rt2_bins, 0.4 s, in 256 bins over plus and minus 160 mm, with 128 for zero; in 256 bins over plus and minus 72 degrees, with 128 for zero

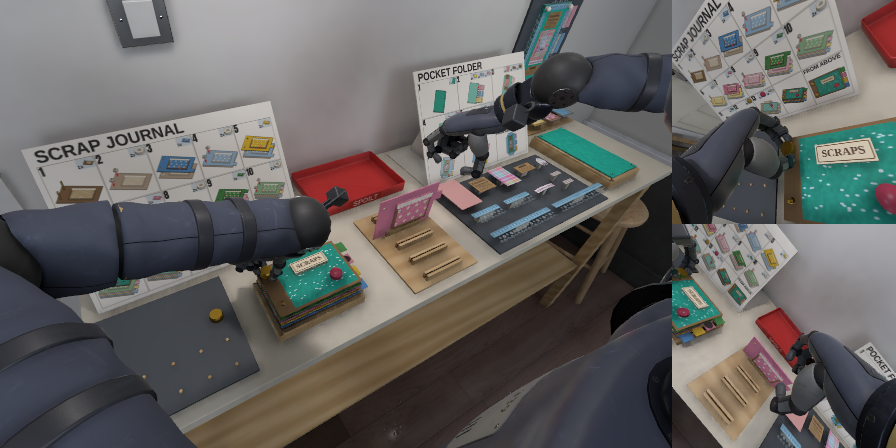R 470 -275 219, 1 0 -100, 94 35 1, 23, tips 16 20 107, 17 74 107, 6 44 74, -10 40 66, -22 39 59. L 511 84 81, 1 -1 -100, -93 -38 0, 17, tips 16 -31 124, 23 -64 125, 6 -62 125, -10 -43 56, -22 -42 51. Base. Camera 106 206 598, 61 -39 -69, -50 -86 6

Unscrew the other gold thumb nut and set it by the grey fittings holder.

0 128 128 128 128 128 128 193 128 128 128 128 128 128 128 128 128 128 128 128 128 128 128 128 128 128 128 128 208 250 128 128 128 128 128 128 128 128 128 128 128 128 128 128 128 128 128 128
